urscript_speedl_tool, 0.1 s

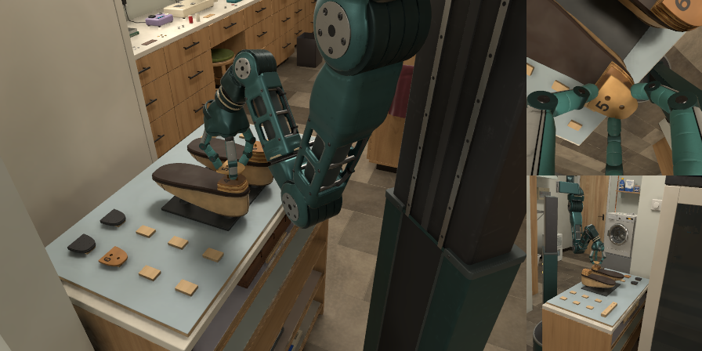R -96 497 768, 0 100 0, 94 0 -34, 45, tips 0 -31 151, 27 16 152, -27 15 152. Base. Camera 664, -3 57 82, 100 5 0

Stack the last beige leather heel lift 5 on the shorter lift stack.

speedl(in_tool([0.006, -0.011, 0.041, 0.00, 0.00, 0.00]), a=5)
rq_move(202)
set_thumb([0.000, 0.000, 0.000])
set_index([0.000, 0.000, 0.000])
set_middle([0.000, 0.000, 0.000])
set_base([0.000, 0.000, 0.00])
